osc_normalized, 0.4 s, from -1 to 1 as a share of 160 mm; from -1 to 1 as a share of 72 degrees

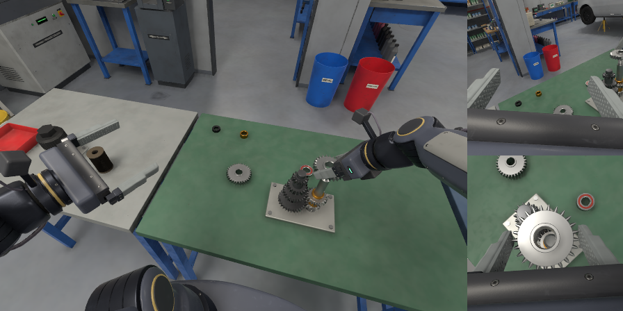R 468 -127 237, 33 43 -84, 79 -62 0, 81. L 278 278 393, 89 -45 -7, -45 -84 -30, 110. Base. Camera 47 20 700, 64 17 -75, 26 -97 0

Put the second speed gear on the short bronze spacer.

[0.018, -0.038, -0.031, 0.000, 0.000, -0.013, -0.28, 0.000, 0.000, 0.000, 0.000, 0.000, 0.000, -1.00, 0.000, 0.000, 0.000]
